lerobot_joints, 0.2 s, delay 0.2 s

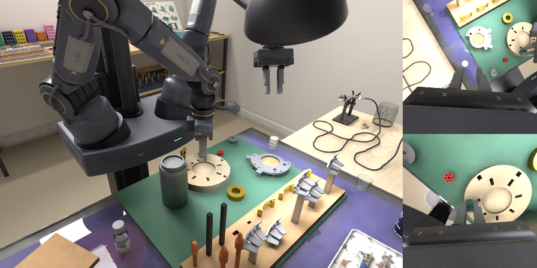R joints -24 50 28 113 -49 50 36, 307 59 47, 0 -1 -100, 79 -61 0, 13. L joints -44 -17 -55 122 -19 47 -40, 359 302 196, 35 -24 -90, -57 -82 0, 28. Torso joints 444. Base. Camera 795 -361 488, -66 56 -51, 65 76 0
{"right_j1.pos": -23.6, "right_j2.pos": 50.2, "right_j3.pos": 28.4, "right_j4.pos": 112.8, "right_j5.pos": -49.4, "right_j6.pos": 49.6, "right_j7.pos": 35.5, "right_grip.pos": 12, "left_j1.pos": -44.2, "left_j2.pos": -16.5, "left_j3.pos": -55.1, "left_j4.pos": 122.4, "left_j5.pos": -19.0, "left_j6.pos": 47.1, "left_j7.pos": -40.3, "left_grip.pos": 25, "t1.pos": 444.1, "forward.pos": 0.0, "left.pos": 0.0, "turn_left.pos": 0.0}

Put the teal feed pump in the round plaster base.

{"right_j1.pos": -23.6, "right_j2.pos": 50.3, "right_j3.pos": 28.3, "right_j4.pos": 112.8, "right_j5.pos": -49.4, "right_j6.pos": 49.6, "right_j7.pos": 35.5, "right_grip.pos": 26, "left_j1.pos": -44.2, "left_j2.pos": -16.5, "left_j3.pos": -55.1, "left_j4.pos": 122.4, "left_j5.pos": -19.0, "left_j6.pos": 47.1, "left_j7.pos": -40.3, "left_grip.pos": 25, "t1.pos": 444.0, "forward.pos": -0.2, "left.pos": -0.2, "turn_left.pos": 0.0}
